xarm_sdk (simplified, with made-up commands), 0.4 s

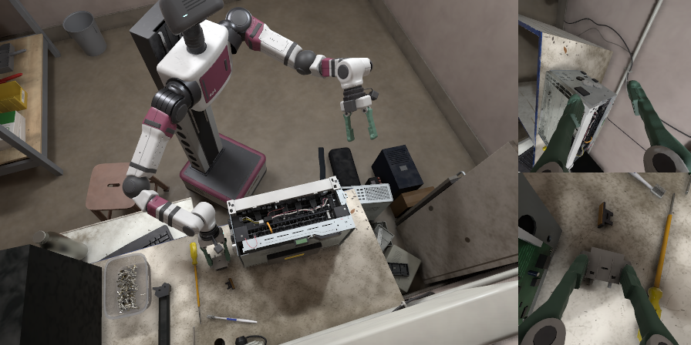R 400 -529 33, 40 -40 -83, -71 -71 0, 49. L 667 4 321, 57 -56 -60, 75 5 66, 66. Camera 669 -622 1216, -23 36 -90, 87 48 -3
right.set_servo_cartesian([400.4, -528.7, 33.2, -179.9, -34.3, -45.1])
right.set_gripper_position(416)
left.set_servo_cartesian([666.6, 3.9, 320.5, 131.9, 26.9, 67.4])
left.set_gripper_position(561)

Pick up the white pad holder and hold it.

right.set_servo_cartesian([395.6, -524.5, 55.7, -179.9, -34.4, -45.1])
right.set_gripper_position(323)
left.set_servo_cartesian([666.5, 3.9, 320.5, 131.9, 26.9, 67.4])
